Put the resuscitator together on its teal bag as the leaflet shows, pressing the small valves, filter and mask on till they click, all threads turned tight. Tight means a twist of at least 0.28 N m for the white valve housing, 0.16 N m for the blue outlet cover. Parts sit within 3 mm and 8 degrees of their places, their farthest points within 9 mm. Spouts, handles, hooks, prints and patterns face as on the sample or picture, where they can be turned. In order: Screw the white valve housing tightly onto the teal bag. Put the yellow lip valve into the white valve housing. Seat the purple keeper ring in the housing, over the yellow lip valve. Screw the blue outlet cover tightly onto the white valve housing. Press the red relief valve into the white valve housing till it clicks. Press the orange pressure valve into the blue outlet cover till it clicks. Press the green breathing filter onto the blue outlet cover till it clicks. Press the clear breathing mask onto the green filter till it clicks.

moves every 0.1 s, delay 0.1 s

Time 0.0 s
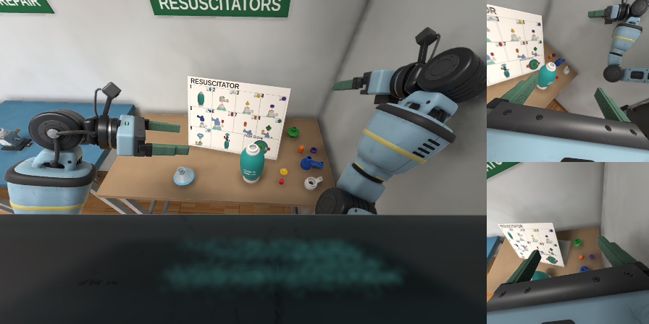C553 R578576369479558579598513517110e558604289 L463585327586542529543472414110e398613256

hold
B500501499
B502504497
B503507494
B505511491
B506515488
B508519485
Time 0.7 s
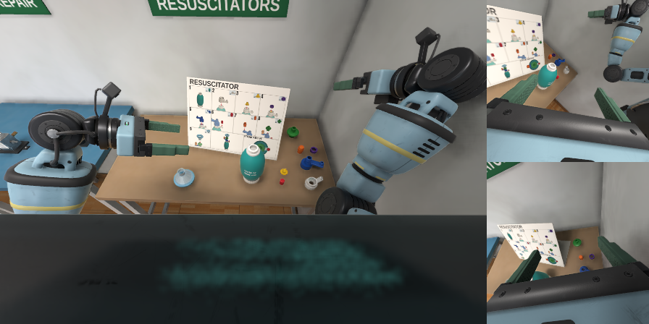C553 R578576369478558579598513517110e558604289 L463585327586542529543472414110e397613256

B509522483
B511525481
B512527478
B513529476
B514532474
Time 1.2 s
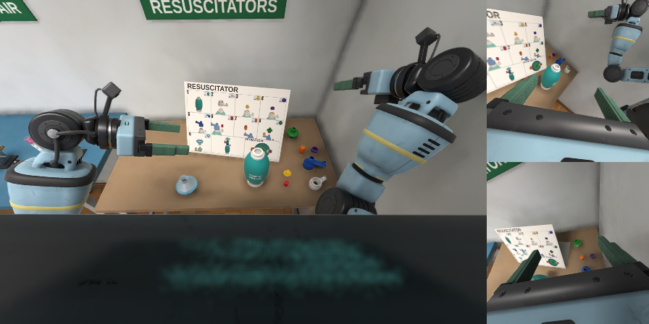C553 R578576369479558579598513517110e558604289 L463585327586542529543472414110e397613256

B515534473
B516535471
B516536470
B516537470
B517538470
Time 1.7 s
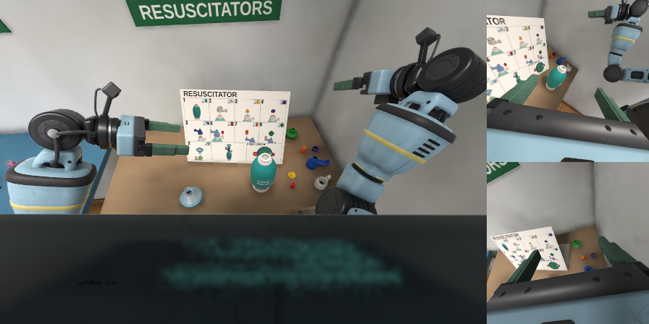C553 R578576369479558579598513517110e558604289 L463585327586542529543472414110e398613256

B517538469
B517538469
B516537470
B516536471
B515534472
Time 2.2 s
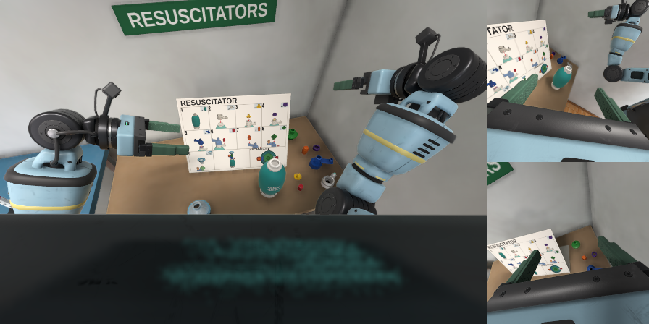C553 R578576369479558579598513517110e558604288 L463585327586542529543472414110e398613256

B514533474
B513531475
B513529477
B512526479
B510523481
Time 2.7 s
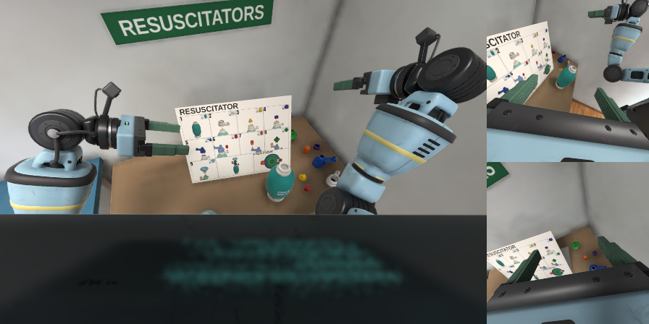C553 R578576369479558579598513517110e559604289 L464585327586542529543472414110e398613256

B508520484
B507517487
B506513489
B504509492
B502506495
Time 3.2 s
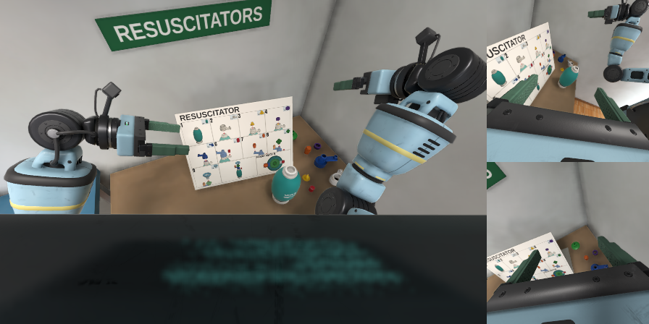C553 R578576369479558579598513517110e559604289 L464585327586542529543472414110e398613256

hold
hold
hold
hold
hold
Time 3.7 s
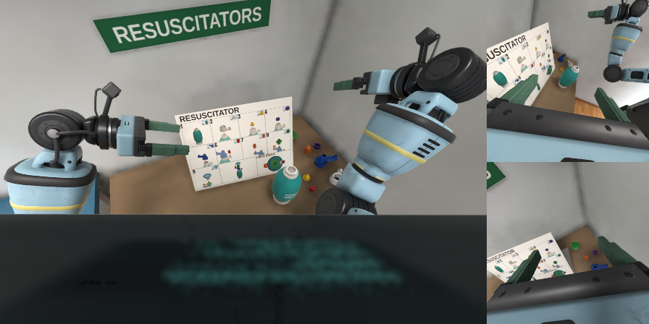C553 R578576369479558579598513517110e558604289 L463585327586542529543472414110e397613256

hold
hold
hold
R501503500500498496500 L507500500501500500500
R502508499500494492500 L515500499502500499500
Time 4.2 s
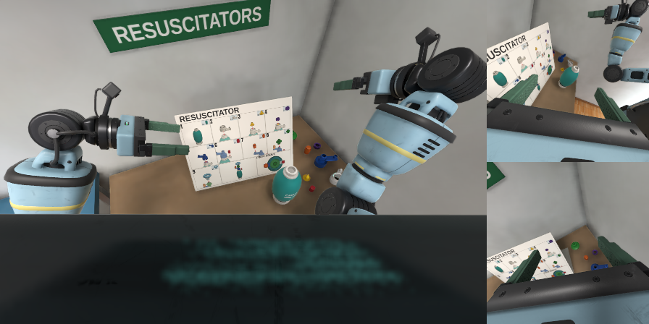C553 R578576369479558579598513517110e558604289 L464585327586542529543472414110e398613256

R504515497499489485500 L528499497503500499500
R505520496499484479500 L541499496504500498500
R507525495499479474500 L550498496505499498500
R508529495498475470460 L553500496505499498500e535513506
R508530494498473470460 L551504495506499498500
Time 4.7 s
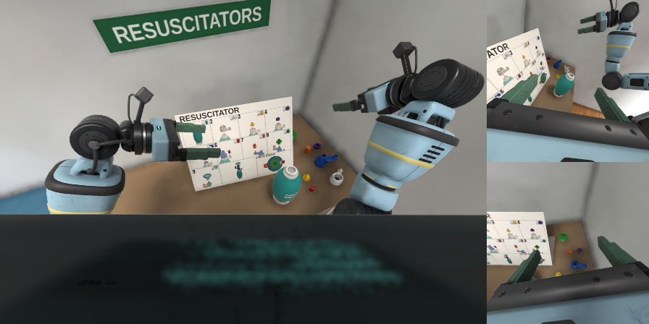C553 R581587367480567572587478545110e568608284 L484585326587538532543477413110e407616258

R508530494497472471460 L547512495506499498500
R507530494497471472470 L540525496507499497500
R507530494497470473500e536500484 L533539498507499497500
R508530493497468474500 L527547498507499498500
R509529494497468475500 L523548498506499499500
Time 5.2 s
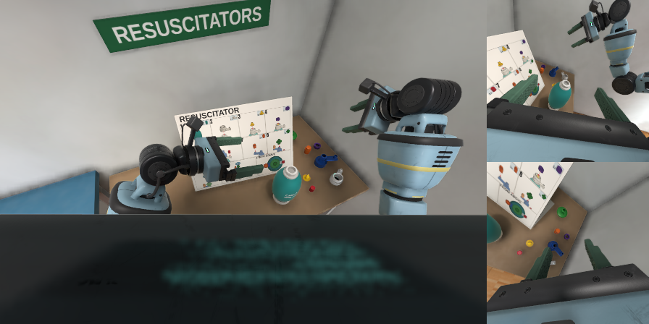C553 R585603364485580558529447580063e588611276 L506598324588529538543486411110e422624251

R508530494496467477500 L520550498506499498500
R508529494496466478500 L518551499506499498500
R508529493496465479500 L517552499506499499500e506504481
R508529493495465480500 L516550498506499499500
R508529494495464481500 L515545498505498499500
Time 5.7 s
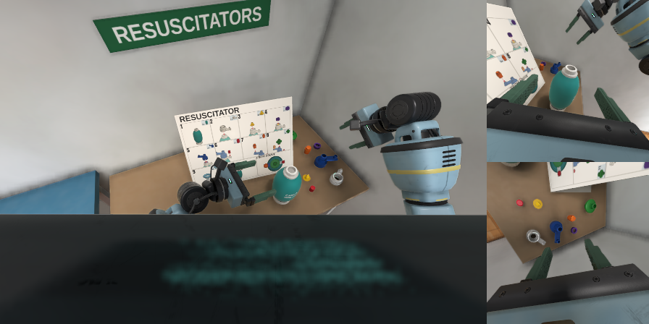C553 R590619360488589543454456577063e603607270 L517626323588522542544495410110e426627238

R508528494495464483500 L512537499504498499500
R509529494494463484500 L509526500503499499500
R509529494493462485500 L505516500502500499500
R508528494493462487500 L502507500
R508528493493462488500
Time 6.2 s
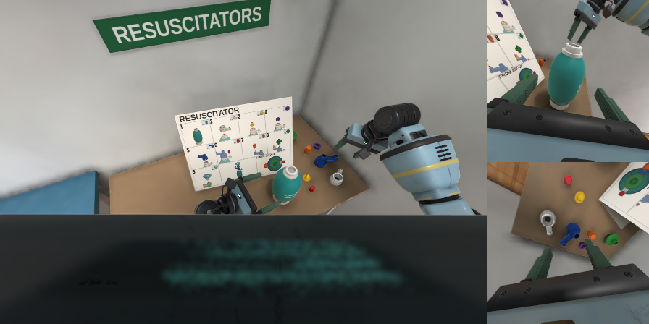C553 R594635357493596526405485528063e612601269 L522641323587518545546500411110e427628237

R508528493493461490500 L500500500
R508528494493461491500
R509528494493461492500
R508526494492462494500
R507522495493467496500
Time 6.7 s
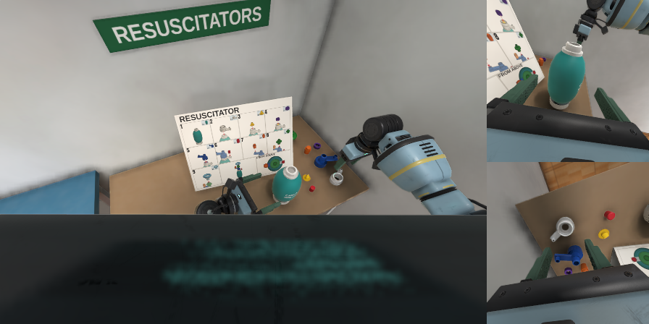C553 R599651353498600509410502457063e614597272 L522641323587518545546500411110e427628237

R504518496494473497500
R503512497496482498500
R502507498498489499500
R502503499499495500500
hold
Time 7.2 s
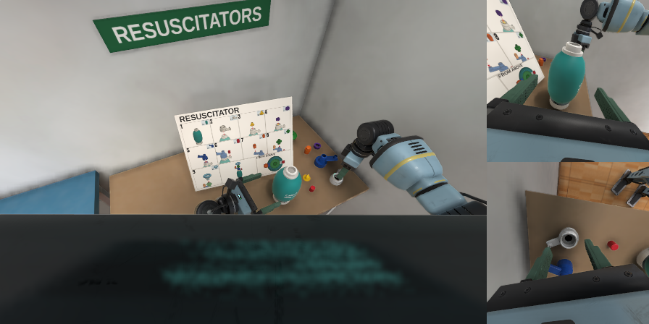C553 R601658352500600500432500426063e613595276 L522641323587518545546500411110e427628237

R500500500500500500500
hold
R500501500
R499503500
R499507501
R498514502
R498520502500499500500
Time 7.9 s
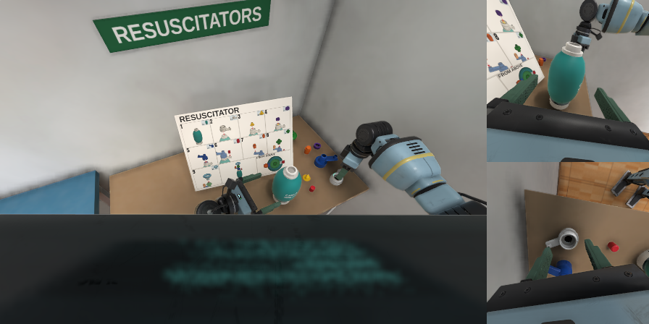C553 R601659352500600500432500426063e612596276 L522641323587518545546500411110e427628237

R498522501
R499519501
R499514501
R500509500
R500505500
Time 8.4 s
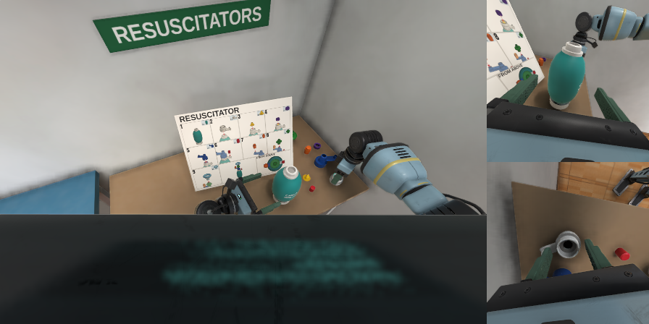C553 R600670352500600500433500426063e607598278 L522641323587518545546500411110e427628237

R500502500
hold
R500499500500500500472
hold
hold
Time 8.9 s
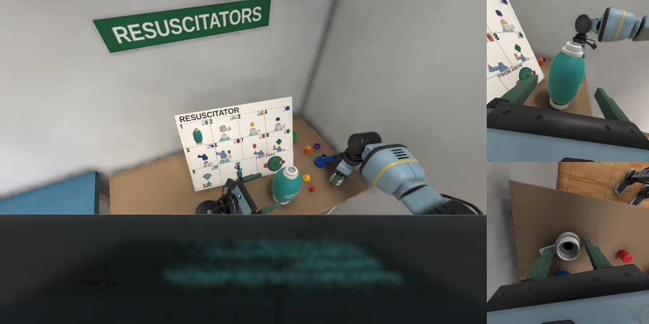C553 R600671352500600500433500426052e607598278 L522641323587518545546500411110e427628237

hold
hold
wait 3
R500495500500500500506 L503501503
R500487500 L507501506
R498476499500498500500 L515502509
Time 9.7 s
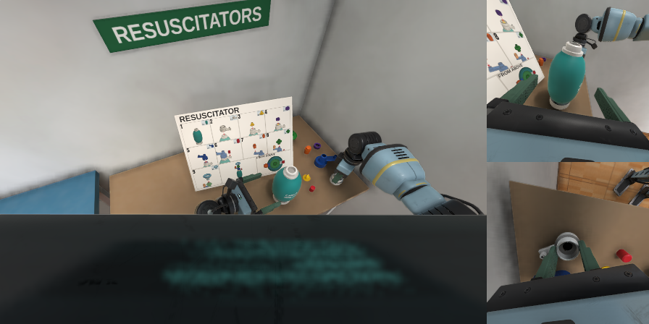C553 R600670352500600500433500426040e608598278 L523642323587518545546500411110e428628238

R495467498500496500500 L521505512
R489459496500491500500 L526505513
R484455494500487500500 L526506513
R480454493500485500500 L525505513
R479454493499484500500 L523505512
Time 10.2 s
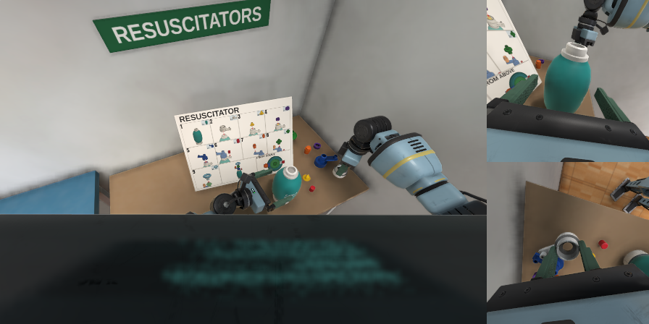C553 R595651351500600501443501418040e614594276 L534644330587517545546500411110e438627245

R479454493499483500500 L518504509
R478455493500483501500e505484508 L511503505500500501496
R476458492500483501500e508477511 L505501502
R474460492499483500500e510471513 L501500501500500500496
R471466490499483500500e507470515
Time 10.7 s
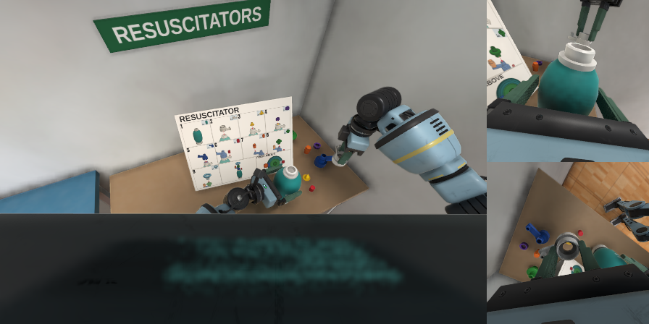C553 R583626347500600501471501404040e618586279 L542645335587518545546500411106e445625251

R468471490500483500500e504472514 L499499501500500500496
R463480488500484500500e498478515
R458490486499484500500e491487516 L500501500500500500496
R454495485499483501500e487491517 L500500500
R452498485500483501500e483493518 L500500500500500500496
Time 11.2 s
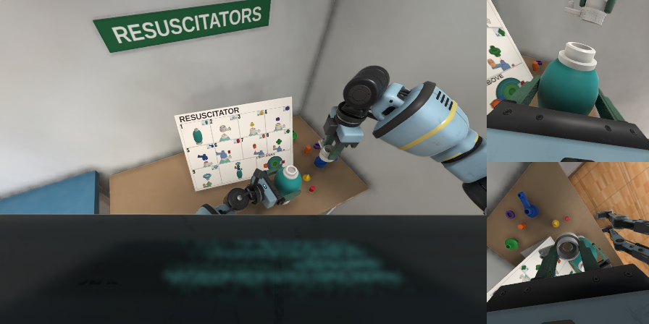C553 R564613341501600501502501400040e618573287 L542646334587518545546500411096e445625251

R452500485500483500500e478498518
R454500486500484500500e476497518 L500500500500500500496
R460500487500486500500e480493517
R468500490500489500500e483495514 L500500500500500500496
R478500493499493501500
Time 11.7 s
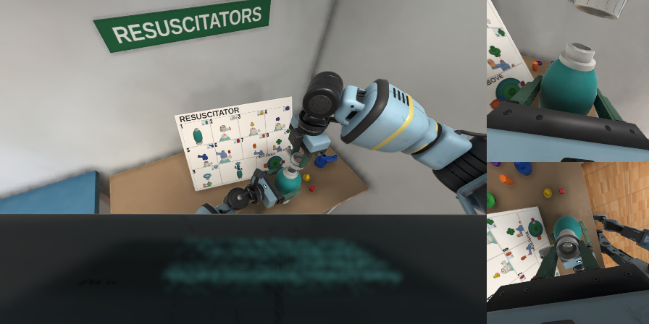C553 R538613332501600501535501406040e605570298 L542645334587518545546500411090e445625251

R487499496500496501500 L499501500500500500496
R495500498500498500500
R499500499500499500500 L500501500500499500496
R500500500
L500501500500500500496
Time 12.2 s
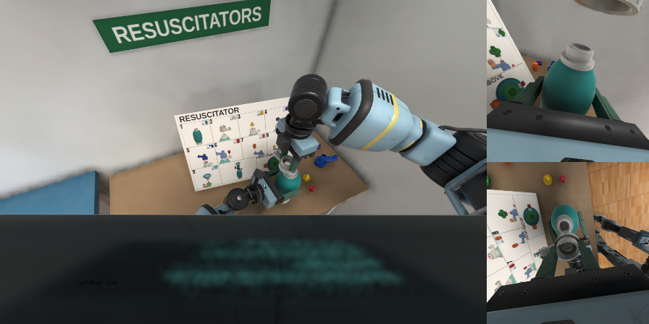C553 R533612330500600500540500408040e603570300 L542645334587517546546500411085e445625251

hold
L500501500500500501496
Le503500498
L500501500500500500496
hold
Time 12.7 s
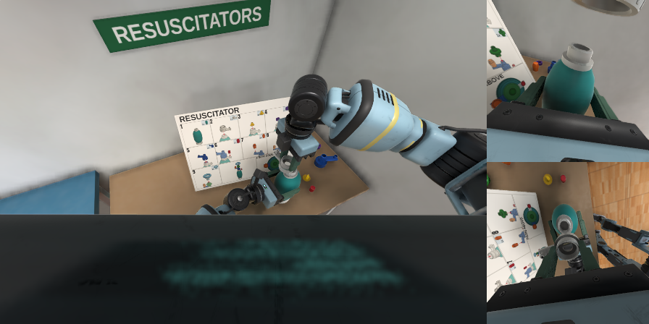C553 R533612330500600500540500408040e603570299 L542645334587518546546500411080e446626250

L500501500500500500496
R500501501500500500504
R504503503 L500501500500500500496
R508507504
R513512506 L500501500500500501496
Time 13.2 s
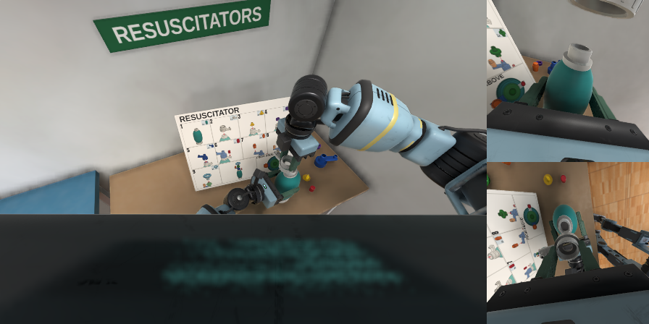C553 R533613331500600500540500408040e603570299 L542645334587517546546500411075e446626250

R515516508
R511517505 L500501500500500500496
R504516502
R500512501 L500501500500500500496
R499509500500504500500
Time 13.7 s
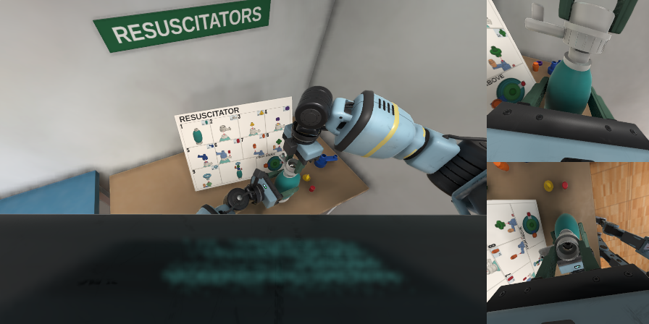C553 R539621333500600500540500408040e606573296 L542645334587517546546500411070e446626250

R500506500500523500500
R500503500501540500500 L500501500500500500496
R500503500501531500500
hold
R500503500500502499500 L500501500499500500496
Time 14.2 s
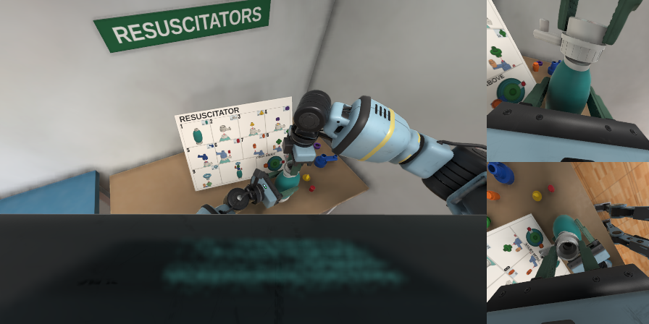C553 R539623333499600501501501400040e606576295 L542645335587517546546500411067e446626251

hold
L500501500500501501496
hold
L500501500500500500496
hold
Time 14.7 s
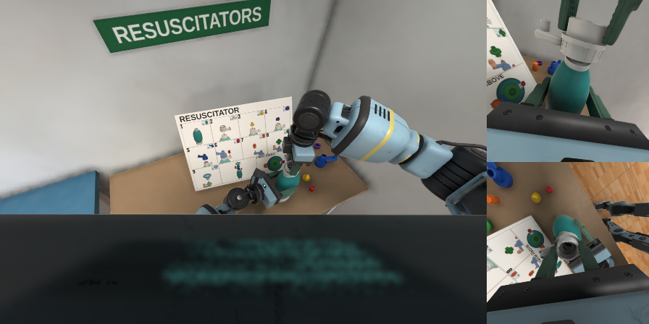C553 R538623333500600500499500400040e606576296 L542645335587518545546500411064e446625251

hold
R501503500500481500500 L500501500500500500496
R501503500500463500500
R501503500500456500500
R500503500500455500500 L500501500
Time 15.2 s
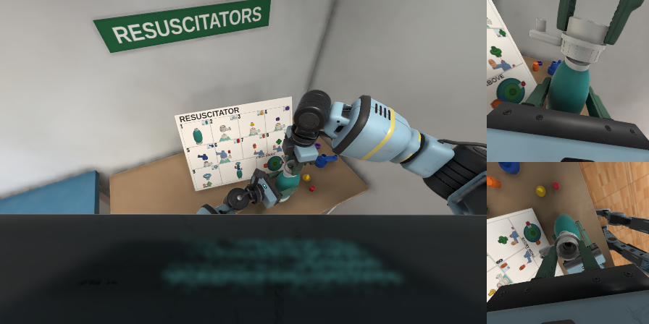C553 R539623333500600500526500403040e606575296 L542645335587517546546500411063e446625251

R500503500500454500500
R500503500500454500500e502491502
R500503500500454500500
R500503500500457500500
R500503500500473500500
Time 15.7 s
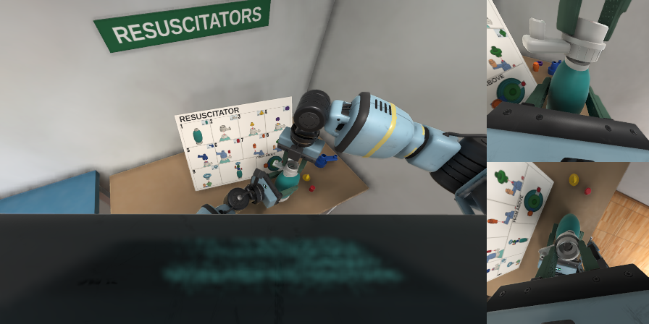C553 R539623334500600500593500463040e607570297 L542645335587517546547500412063e446625251

R500503500500493500500
R500503500500517500500
R500503500501537500500
R499503500501546500500
R499503500500544500500
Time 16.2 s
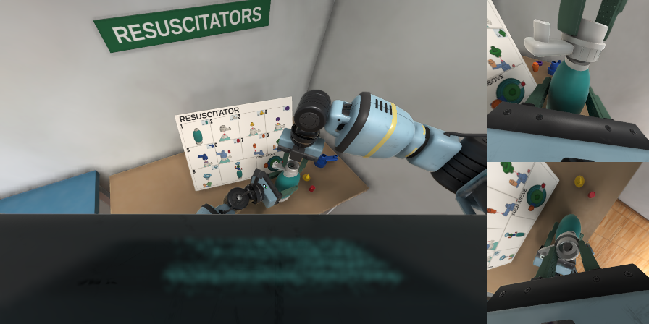C553 R539623334500600500588500452040e607571297 L542645335587517545546500411063e446625251

R499503500500527500500
R500503500500510500500
hold
hold
R500503500500481500500
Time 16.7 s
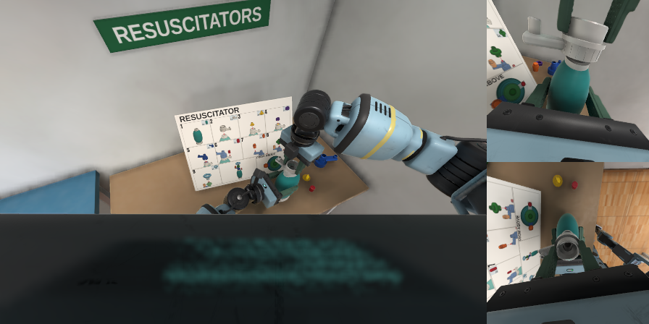C553 R539623334500600500561500421040e606573296 L542645335587517546546500411063e446625251

R500503500500462500500
R500503500500454500500e502491503
R500503500500456500500
R500503500500473500500
R500503500500493500500
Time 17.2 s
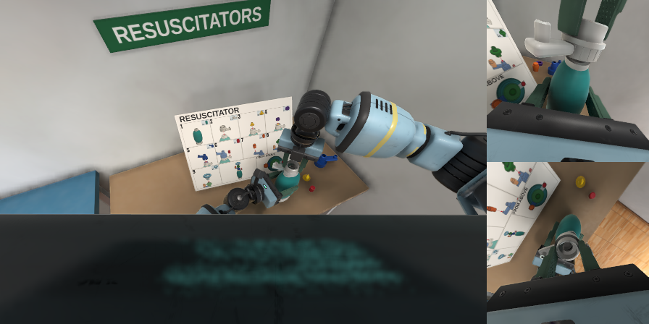C553 R539623333500600501596500474040e607570297 L542645335587517546546500411063e446626251

R499503500500517500500
R499503500500537500500
R500503500500545500500
R500503500500544500500
R500503500500528500500
